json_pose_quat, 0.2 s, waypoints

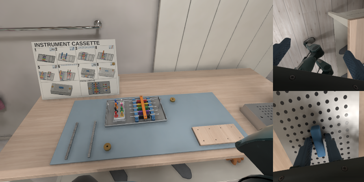R 206 -778 881, 0 0 -100, -96 28 0, 28. L 287 423 982, 0 1 -100, 79 -62 0, 110. Base. Camera 109 -30 1311, 71 -27 -65, -35 -94 0
{"right": {"position": [0.206, -0.778, 0.881], "rotation": [0.001, -0.599, 0.801, -0.002], "gripper": 0.028}, "left": {"position": [0.287, 0.423, 0.982], "rotation": [0.003, -0.900, -0.437, -0.004], "gripper": 0.110}, "base": [0.000, 0.000, 0.000]}

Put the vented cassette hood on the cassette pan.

{"right": {"position": [0.206, -0.778, 0.882], "rotation": [0.001, -0.595, 0.804, -0.002], "gripper": 0.000}}
